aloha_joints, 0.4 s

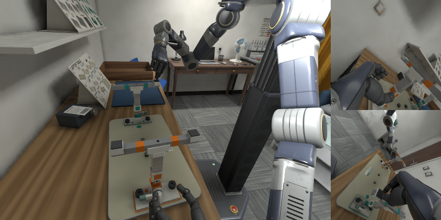R joints 34 38 -52 103 64 -92 -65, 444 -57 1065, 30 7 -95, -18 98 2, 0, tips 14 42 124, 17 51 125, 6 43 72, -9 40 63, -21 40 57. L joints 73 42 -46 15 124 -92 -42, 434 447 933, 33 -94 -7, -94 -33 -6, 51, tips 15 -14 124, 21 -80 126, 4 -80 126, -12 -80 122, -27 -82 109. Torso joints 709. Base. Camera 482 657 1298, -11 -86 -51, -99 9 5
[1.275, 0.728, -0.798, 0.258, 2.156, -1.605, -0.741, 0.53, 0.015, -0.014, 0.124, 0.021, -0.080, 0.126, 0.004, -0.080, 0.126, -0.012, -0.080, 0.122, -0.027, -0.082, 0.109, 0.597, 0.668, -0.908, 1.801, 1.121, -1.598, -1.131, 0.00, 0.014, 0.042, 0.124, 0.017, 0.051, 0.125, 0.006, 0.043, 0.072, -0.009, 0.040, 0.063, -0.021, 0.040, 0.057, 0.709, 0.000, 0.000, 0.000]

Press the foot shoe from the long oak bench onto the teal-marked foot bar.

[1.274, 0.729, -0.798, 0.258, 2.156, -1.605, -0.741, 0.53, 0.015, -0.014, 0.124, 0.021, -0.080, 0.126, 0.004, -0.080, 0.126, -0.012, -0.081, 0.122, -0.027, -0.082, 0.109, 0.598, 0.659, -0.913, 1.796, 1.113, -1.591, -1.141, 0.00, 0.017, 0.061, 0.115, 0.021, 0.030, 0.115, 0.006, 0.044, 0.066, -0.010, 0.040, 0.059, -0.021, 0.040, 0.054, 0.709, 0.000, 0.000, 0.000]
